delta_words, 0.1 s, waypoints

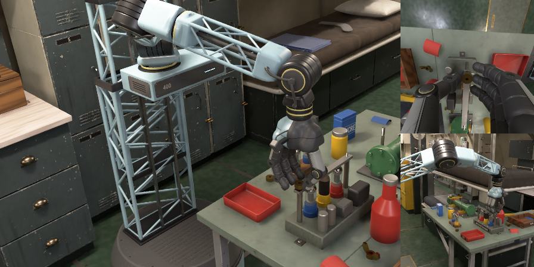R 185 657 1004, 0 100 0, -67 0 75, 22, tips 0 -24 176, 30 20 177, 0 21 178, -30 19 177. Camera 826, -4 45 89, 100 9 0

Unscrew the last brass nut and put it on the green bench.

R up 2 away 2 cw 28 open 3t500499500i500502500m500501500r500502500
